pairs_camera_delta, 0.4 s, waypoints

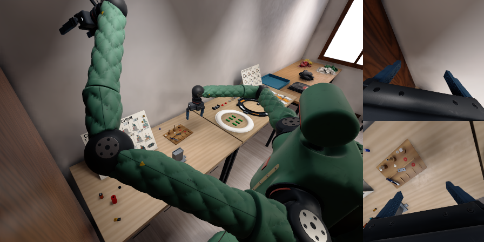R 100 -35 1315, -7 80 59, 91 -20 37, 110. L -417 -354 692, -88 18 44, 36 -33 87, 110. Base. Camera 950, 6 -80 -60

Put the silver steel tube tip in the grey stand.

R: position x=-6 y=+0 z=-5 rotation rx=+0.5 ry=+0.1 rz=-0.3 | L: position x=+0 y=+0 z=+0 | base forward=+0 left=+0 turn_left=+0.0
